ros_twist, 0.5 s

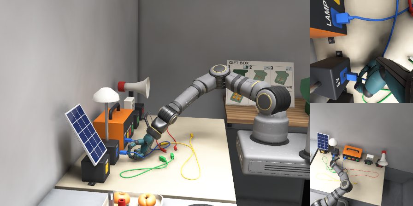R 605 113 37, 78 59 -21, -10 -22 -97, 0, tips 15 30 91, 16 44 93, 5 38 53. Base. Camera 338 1408 579, 12 -96 -25, -99 -13 1

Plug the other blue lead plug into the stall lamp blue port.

twist: {linear: {x: 0.008, y: 0.000, z: 0.001}, angular: {x: 0.00, y: 0.00, z: 0.00}}
gripper: {position: 0.000}
thumb: {thumb_x: 0.002, thumb_y: 0.009, thumb_z: -0.007}
index: {index_x: 0.002, index_y: -0.008, index_z: -0.007}
middle: {middle_x: 0.000, middle_y: 0.000, middle_z: 0.000}
cmd_vel: {linear: {x: 0.000, y: 0.000}, angular: {z: 0.000}}
